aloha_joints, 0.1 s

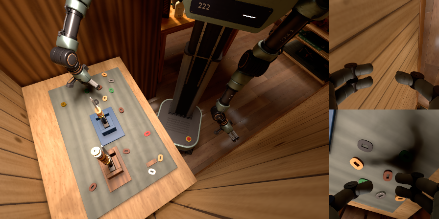R joints -32 60 88 65 -68 101, 224 -540 847, -19 6 -98, -26 -97 -1, 33, tips 0 -25 129, 12 24 131, -12 24 131. L joints -8 -7 32 -85 -51 106, 201 331 633, 18 71 -68, -77 -33 -54, 33, tips 0 26 130, 12 -24 131, -12 -24 131. Torso joints 862. Base. Camera 646 -92 1547, -49 -4 -87, -24 97 9
[-0.133, -0.117, 0.551, -1.481, -0.896, 1.848, 0.26, 0.000, 0.026, 0.130, 0.012, -0.024, 0.131, -0.012, -0.024, 0.131, -0.558, 1.055, 1.534, 1.134, -1.190, 1.763, 0.26, 0.000, -0.025, 0.129, 0.012, 0.024, 0.131, -0.012, 0.024, 0.131, 0.862, 0.000, 0.000, 0.000]

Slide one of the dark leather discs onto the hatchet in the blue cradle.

[-0.133, -0.117, 0.551, -1.480, -0.895, 1.848, 0.26, 0.000, 0.025, 0.129, 0.012, -0.024, 0.131, -0.012, -0.024, 0.131, -0.743, 1.093, 1.563, 1.153, -0.913, 1.892, 0.26, 0.000, -0.025, 0.129, 0.012, 0.025, 0.130, -0.012, 0.025, 0.131, 0.862, 0.000, 0.000, 0.000]
